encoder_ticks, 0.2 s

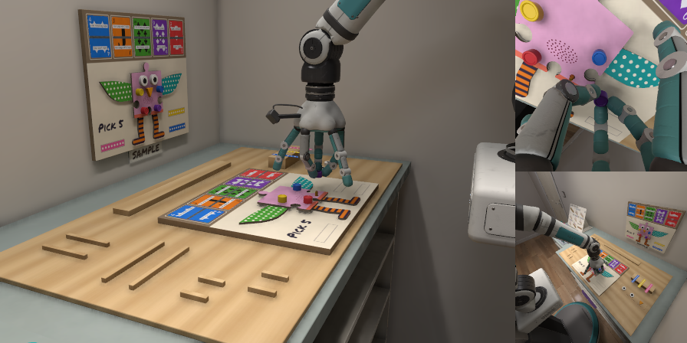R joints 9 12 126 -1 42 100, 464 -68 72, -1 -1 -100, -33 -95 1, 14, tips 0 -15 147, 89 -29 146, 9 12 146, -9 12 147, -95 -31 143. Torso joints 642. Base. Camera 174 867 336, 40 -88 -27, -91 -42 0
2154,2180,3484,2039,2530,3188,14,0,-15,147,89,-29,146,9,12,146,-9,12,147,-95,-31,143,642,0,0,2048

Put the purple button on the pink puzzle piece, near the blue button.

2103,2163,3514,2048,2518,3198,1,0,-8,143,90,-29,145,7,8,144,-4,6,143,-95,-31,143,642,0,0,2048
